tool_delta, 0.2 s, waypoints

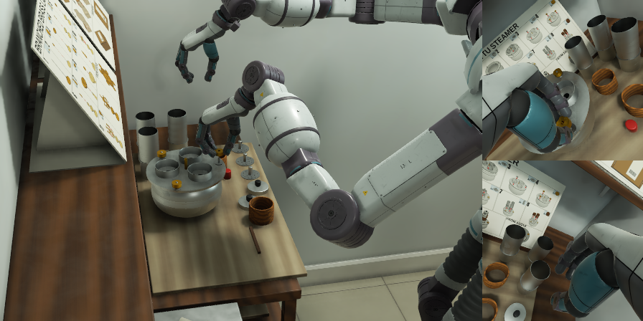R -120 899 1960, 1 100 0, -100 1 6, 32, tips 21 31 153, 34 84 155, 9 84 154. L -53 1002 1709, 0 100 0, 100 0 -6, 16, tips 21 -40 153, 33 -75 155, 9 -76 154. Base. Camera 1174, 0 52 85, 100 -1 0

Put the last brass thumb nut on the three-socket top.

R500500500t500500500i500500500m500500500 L498499504500500500485t501491498i500504499m500505498 B500500500
